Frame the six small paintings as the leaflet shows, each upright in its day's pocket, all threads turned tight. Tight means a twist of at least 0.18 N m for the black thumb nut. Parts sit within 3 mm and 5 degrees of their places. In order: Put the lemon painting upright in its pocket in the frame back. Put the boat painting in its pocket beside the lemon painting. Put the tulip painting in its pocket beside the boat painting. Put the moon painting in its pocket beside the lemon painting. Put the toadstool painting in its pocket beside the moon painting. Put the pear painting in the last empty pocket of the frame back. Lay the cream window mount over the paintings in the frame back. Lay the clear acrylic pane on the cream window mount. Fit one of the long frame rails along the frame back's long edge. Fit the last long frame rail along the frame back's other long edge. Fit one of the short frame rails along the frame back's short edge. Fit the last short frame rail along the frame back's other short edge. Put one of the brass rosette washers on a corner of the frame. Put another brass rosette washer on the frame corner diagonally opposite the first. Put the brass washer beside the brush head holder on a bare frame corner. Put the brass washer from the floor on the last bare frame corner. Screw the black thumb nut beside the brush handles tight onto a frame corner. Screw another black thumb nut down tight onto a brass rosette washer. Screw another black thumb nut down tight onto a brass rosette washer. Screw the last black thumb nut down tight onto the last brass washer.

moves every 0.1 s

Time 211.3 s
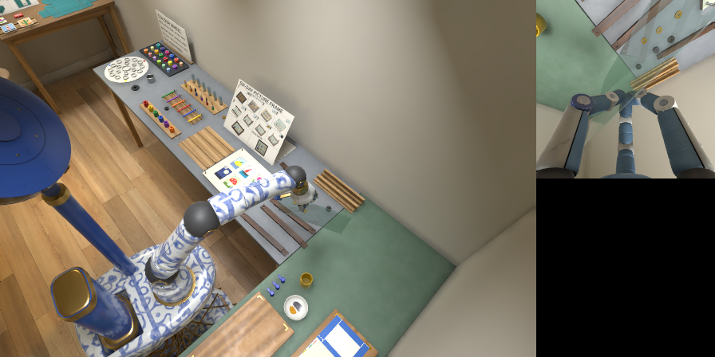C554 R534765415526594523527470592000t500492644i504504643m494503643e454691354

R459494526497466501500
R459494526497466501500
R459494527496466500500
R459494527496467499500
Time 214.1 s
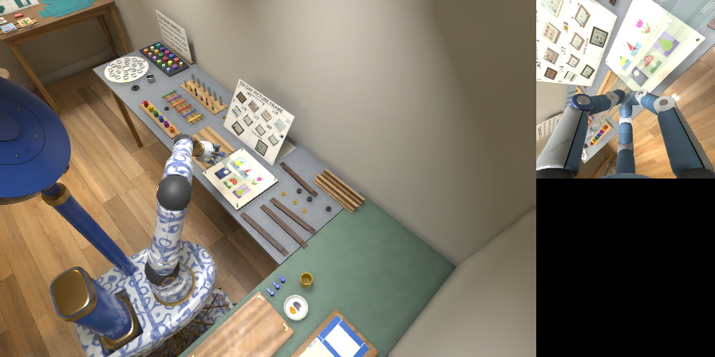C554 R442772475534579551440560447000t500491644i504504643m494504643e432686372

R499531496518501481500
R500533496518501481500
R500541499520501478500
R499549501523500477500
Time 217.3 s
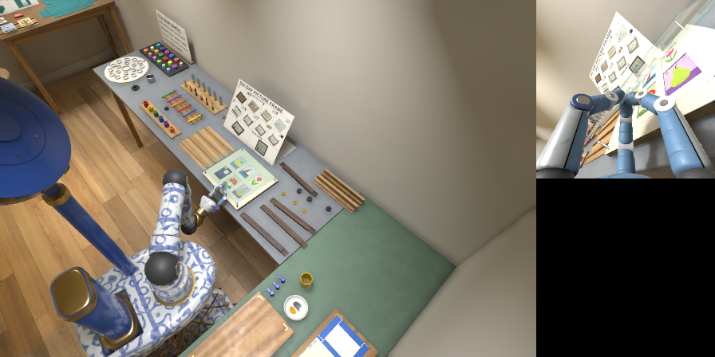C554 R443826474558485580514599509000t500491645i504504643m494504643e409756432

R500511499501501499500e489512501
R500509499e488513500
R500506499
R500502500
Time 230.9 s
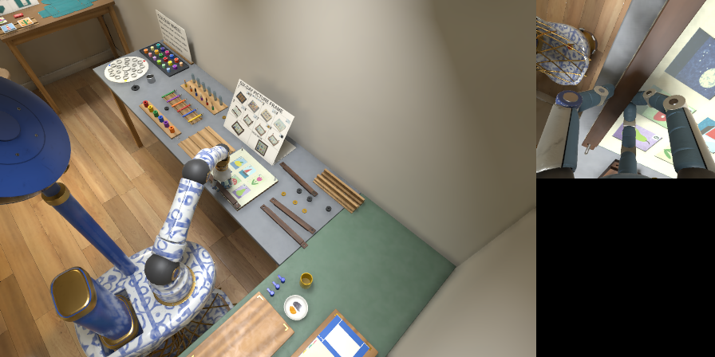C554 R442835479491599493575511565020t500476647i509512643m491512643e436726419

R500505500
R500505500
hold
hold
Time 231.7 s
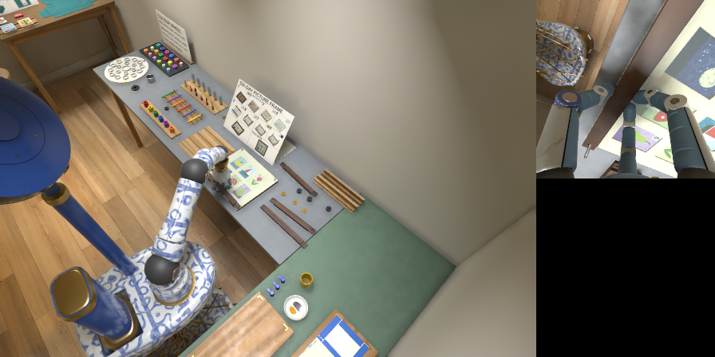C554 R441836479494600497576507565026t500474647i514513644m487513644e435724418

R500499499502500497500t500494500i516505504m482503504
R500499499502500497500t500495500i513503503m485503503
R499499500502500497500t500498500i509502502m488502502
R500499500502500497500i507500501
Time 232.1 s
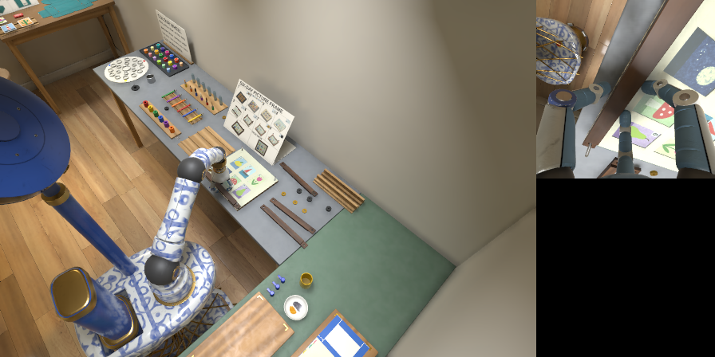C554 R441835479498600499576502565047t500469647i528516647m473515647e433722418

Rt500501500
R500500500501500500500i501500500
Ri496499499m499500500
Ri495499499m501500500
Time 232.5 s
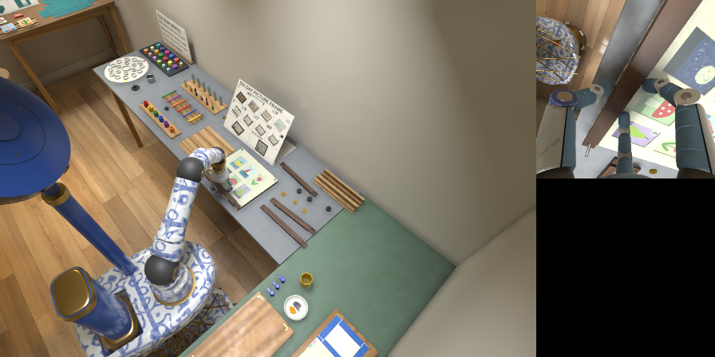C554 R441835479499600501576500565050t500470647i530516647m468516647e432721417

R500498499t500497500i498501499m499502500
R500489499m500502500
R502479497i501501500m501501500
R508474487m503500500
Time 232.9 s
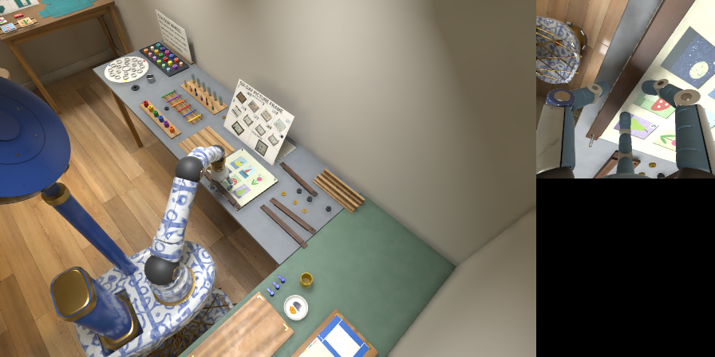C554 R442829478499600501576500565052t500467647i529516647m469517647e432718415

R516475475500499500500
R523480463e513473472
R528485456e515474470
R530490452499500500500e514477470
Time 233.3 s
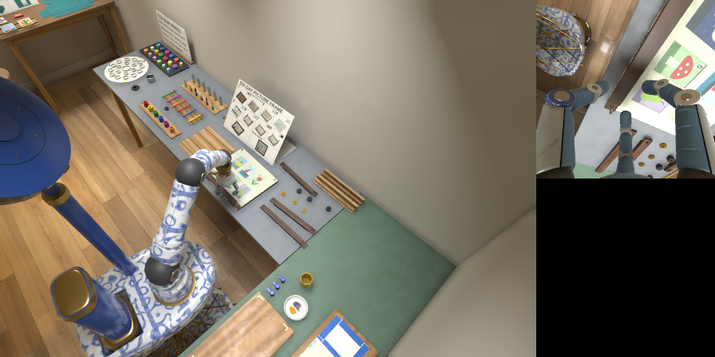C554 R452822463499600502575500566050t500467647i529516647m471517647e437707404

R530493451
R530495451499499500500
R531496452
R531498451
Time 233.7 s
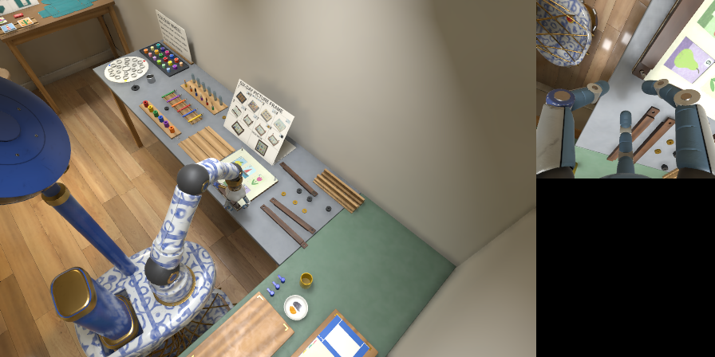C554 R463820445499600501575500567050t500467647i529516647m471517647e442699392

R531499451
R530499451499499499500
R530499451
R530499451
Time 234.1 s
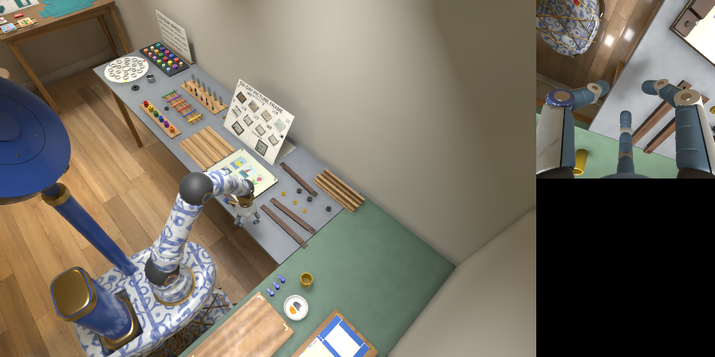C554 R477820421500600501574500567050t500467647i529516647m471517647e446695381

R531500451
R531500452
R531500452
R530500451499499500500
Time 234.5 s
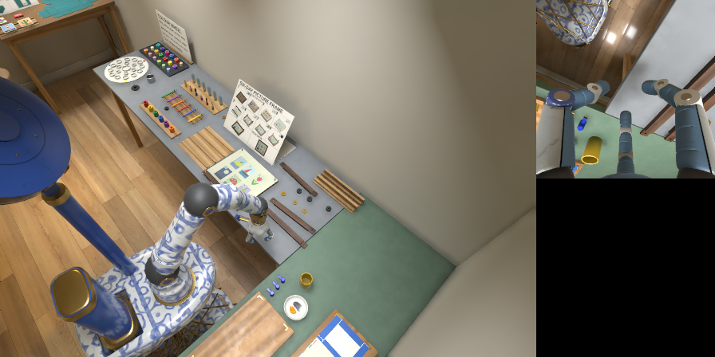C554 R489820404500600501574500567050t500467647i529516647m471517647e451693370

R530500451
R529500453
R526500457
R521500466500499499500
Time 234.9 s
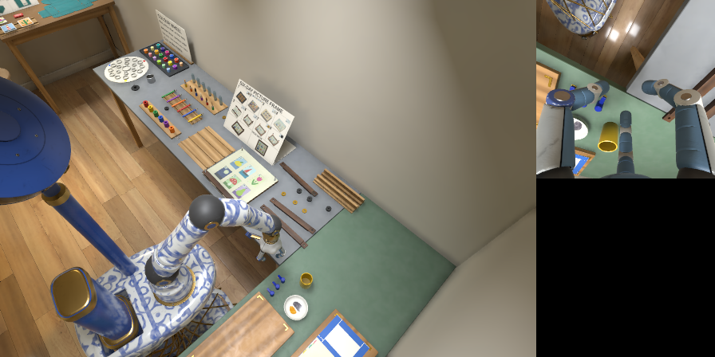C554 R501820384499600500573501568050t500467647i529516647m471517647e456694361

R515500476
R508500488
hold
hold
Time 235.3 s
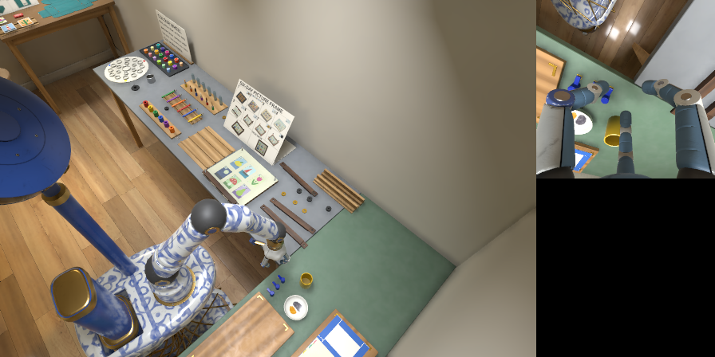C554 R505820378500600500573500569050t500467647i529516647m471517647e458694358

hold
hold
B504504500
B512510500
B521518499
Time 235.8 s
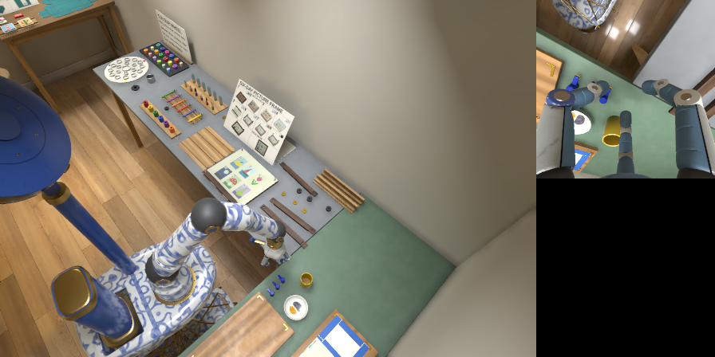C554 R505820380500600500573500569050t500467647i529516647m471517647e458694360

B528524499
B534529499
R500500500 B539533499
B542536499
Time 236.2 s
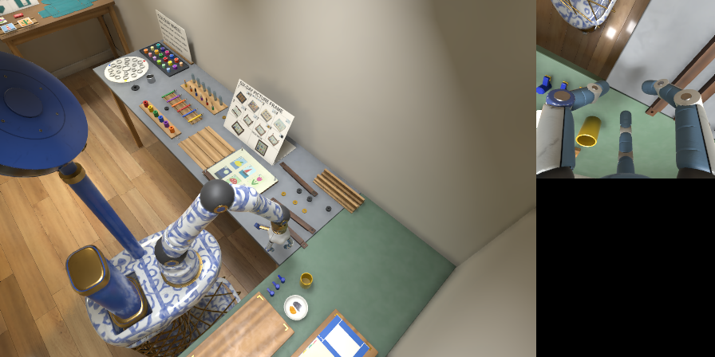C554 R510820397500600500573500568050t500467647i529516647m471517647e463694377

B543536499
B542535498
B539533498
B534530499
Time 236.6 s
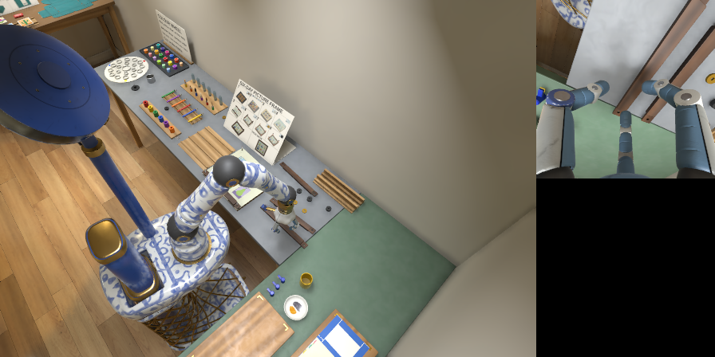C554 R517820419500600500573500568050t500467647i529516647m471517647e470694399

B528524500
B520517499
B512510499
hold
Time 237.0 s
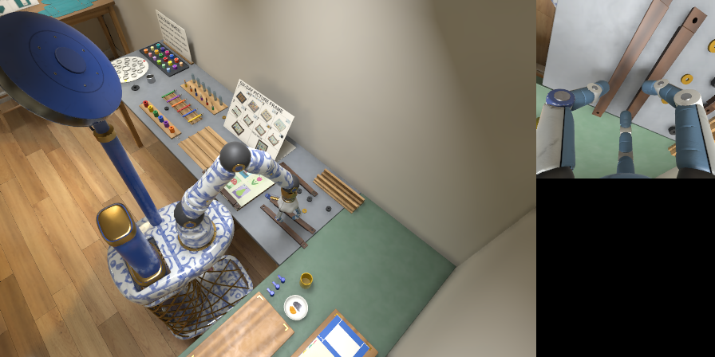C554 R520820430500600500573500568050t500467647i529516647m471517647e473694410

hold
hold
hold
hold
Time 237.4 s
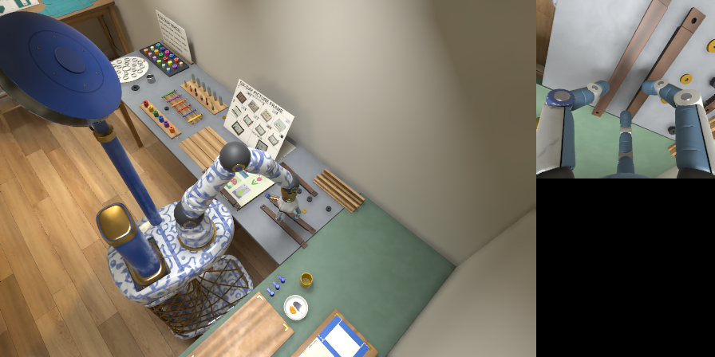C554 R520820430500600500573500568050t500467647i529516647m471517647e473694411

R499509500
R498518501
R497522502500499500500
R498519501
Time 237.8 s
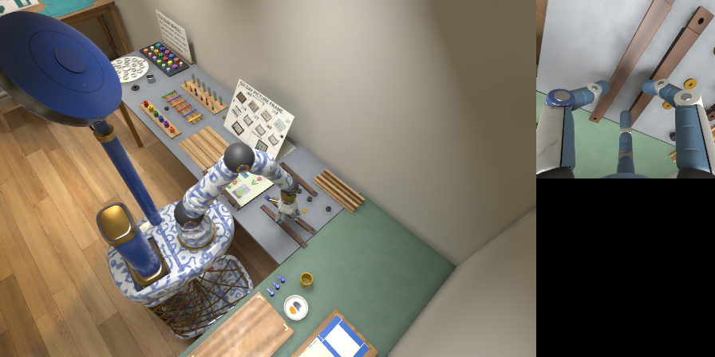C554 R519826431500600500573500568050t500467647i529516647m471517647e476697412

R499511500
hold
hold
hold
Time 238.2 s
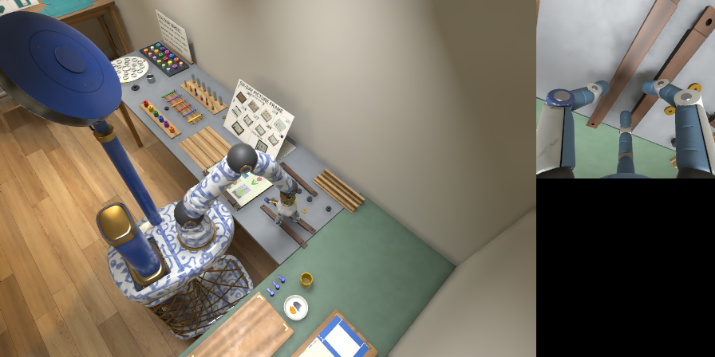C554 R519829431500600500573500569050t500467647i529516647m471517647e478699413

R499507499
R498515498
R498520497
R499521498t500503500i498499500m503498500
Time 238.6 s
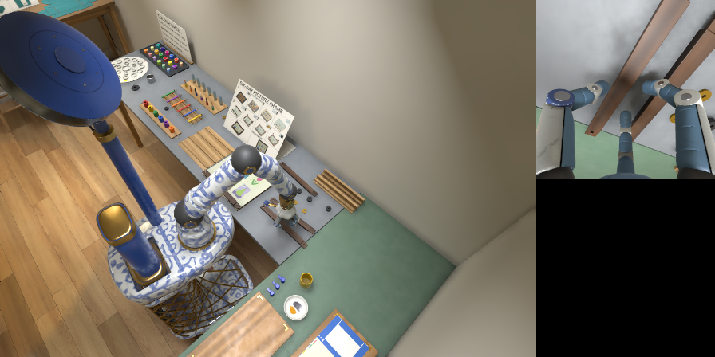C554 R519835430500600500573500569050t500467647i529516647m471517647e481701413

R499519499t500509500i493496500m508495500
R499515500t500512500i490494500m511493500
R500508500499500501500t500512500i489494500m511493500
R500503500498500502500t500503500m502499499
